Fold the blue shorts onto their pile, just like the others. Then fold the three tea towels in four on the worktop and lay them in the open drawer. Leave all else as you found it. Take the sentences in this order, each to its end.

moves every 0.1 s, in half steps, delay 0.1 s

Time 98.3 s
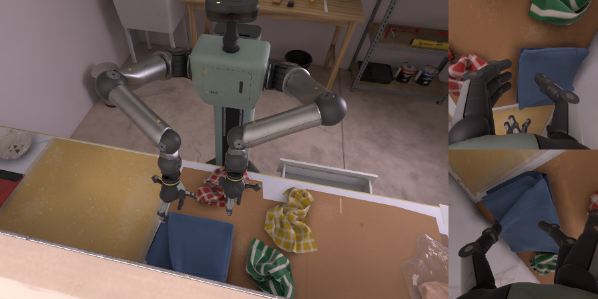C553 R455742358495595469556529578061t500454645i523602629m500532647r477602629e409652431 L509741366495597475479474406040t500529645i523472647m500472647r477472647e580647400

R503498468494522493500t500510500m500496500
R503498468494522493500t500511500
R504500470494522493500t500511500
R502500470494524493500t500506499i500499501m500489497r500499501
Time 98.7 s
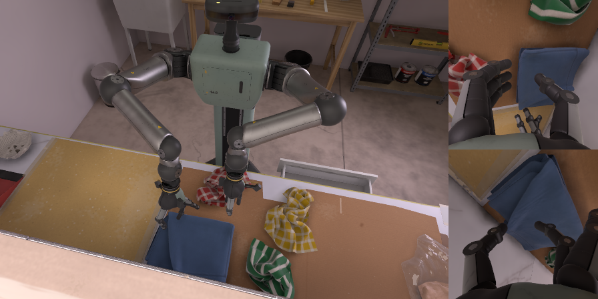C553 R456742351494594466569528566045t500464645i523602629m500527647r477602629e412655429 L509741366495597475479474406040t500529645i523472647m500472647r477472647e580647400

R502500470494524493500t500501500i500501500m500499500r500500501e521508487
R502500470494522493500t500502500m500502500
R504500470494522493500t500503500m500505501
R504500472494522493500
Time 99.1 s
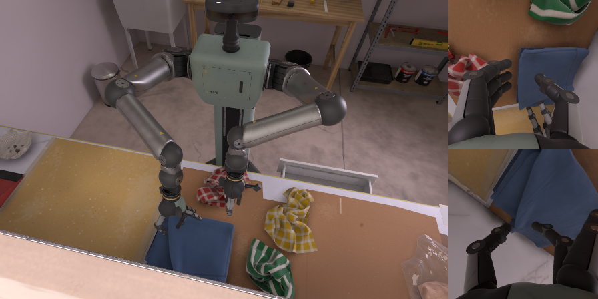C553 R456742344493593463581527552036t500469645i523603629m500523646r477603629e417657426 L509741366495597475479474406040t500529645i523472647m500472647r477472647e580647400

R502500472494522493500i500501499
R502500472494522493500
R503500474493522492500
R503502474491520492500
